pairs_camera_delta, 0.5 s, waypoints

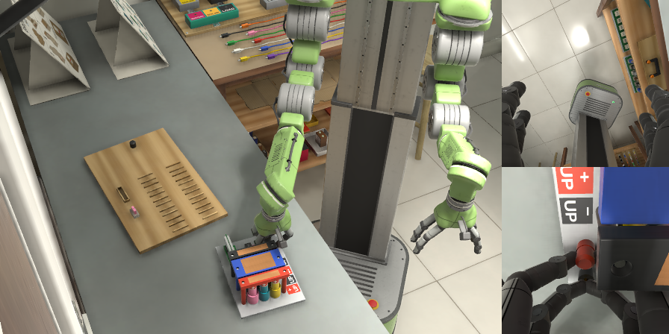R 54 199 1769, -2 56 83, -95 26 -20, 12, tips 18 -13 145, 18 14 144, -18 5 143, -18 -4 143. L 481 190 1601, 1 72 70, -100 0 1, 126, tips 18 74 147, 18 -74 147, -18 -74 147, -18 74 147. Base. Camera 1415, -1 -72 -70

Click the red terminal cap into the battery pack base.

R: position x=+0 y=-2 z=-3 rotation rx=+0.5 ry=+0.0 rz=+0.0 grip=-12 thumb thumb_x=+0 thumb_y=+25 thumb_z=-12 index index_x=+0 index_y=-34 index_z=-20 middle middle_x=+0 middle_y=-26 middle_z=-16 ring ring_x=+0 ring_y=+26 ring_z=-17 | L: position x=-1 y=+1 z=-1 | base forward=+0 left=+0 turn_left=+0.0
